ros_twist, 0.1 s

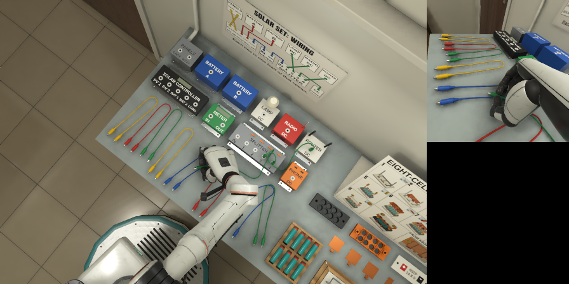R 570 165 -3, -31 21 -93, 57 82 -1, 0, tips 25 52 154, 26 77 156, 9 62 97, -14 57 87, -30 57 78. Base. Camera 496 43 1404, 12 11 -99, 71 -70 1

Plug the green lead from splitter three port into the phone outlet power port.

twist: {linear: {x: 0.000, y: 0.000, z: 0.000}, angular: {x: 0.00, y: 0.00, z: 0.00}}
gripper: {position: 0.000}
thumb: {thumb_x: 0.000, thumb_y: 0.000, thumb_z: 0.000}
index: {index_x: 0.000, index_y: 0.000, index_z: 0.000}
middle: {middle_x: 0.000, middle_y: 0.000, middle_z: -0.013}
ring: {ring_x: 0.001, ring_y: -0.001, ring_z: -0.015}
little: {little_x: -0.001, little_y: 0.004, little_z: -0.014}
cmd_vel: {linear: {x: 0.000, y: 0.000}, angular: {z: 0.00}}
